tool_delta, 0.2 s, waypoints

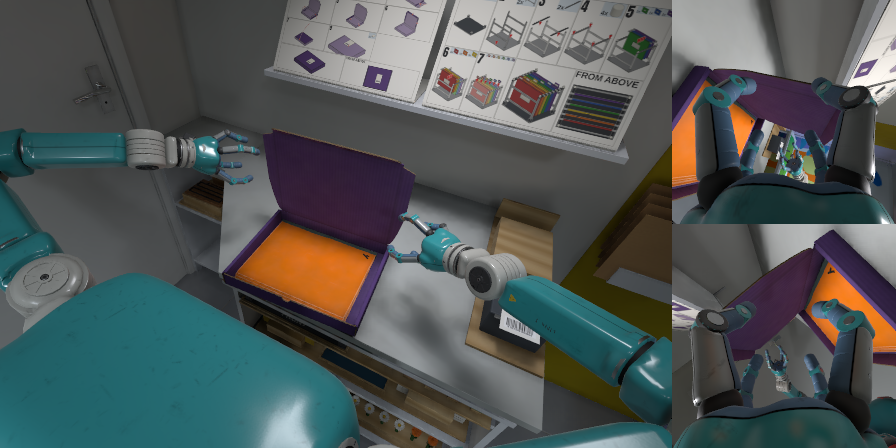R 184 492 516, -43 40 81, -80 24 -55, 80, tips 0 -46 123, 46 0 123, 0 47 124, -47 0 123. L -194 437 710, 78 36 52, -18 -65 73, 79, tips 0 46 123, 46 0 123, 0 -46 123, -47 0 123. Base. Camera 678, 4 67 74, 100 -6 0

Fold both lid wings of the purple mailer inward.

R495488506501491516501t500500500i500500500m500500500r500500500 L507507517493485502501t500500500i500500500m500500500r500500500 B500500500
